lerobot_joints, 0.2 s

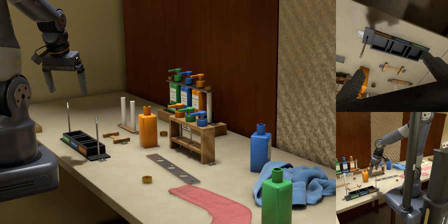R joints -39 0 120 0 45 1, 296 190 225, 21 16 -96, -62 79 0, 106. Torso joints 494. Base. Camera -243 -1394 549, 48 85 -24, 87 -50 -3
{"j1.pos": -38.8, "j2.pos": -0.3, "j3.pos": 120.1, "j4.pos": -0.1, "j5.pos": 44.9, "j6.pos": 0.7, "grip.pos": 96, "t1.pos": 494.0, "forward.pos": 0.0, "left.pos": 0.0, "turn_left.pos": 0.0}

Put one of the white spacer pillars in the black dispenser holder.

{"j1.pos": -38.6, "j2.pos": 6.1, "j3.pos": 115.8, "j4.pos": 0.5, "j5.pos": 42.1, "j6.pos": -0.3, "grip.pos": 88, "t1.pos": 494.0, "forward.pos": 0.0, "left.pos": -0.1, "turn_left.pos": 0.0}
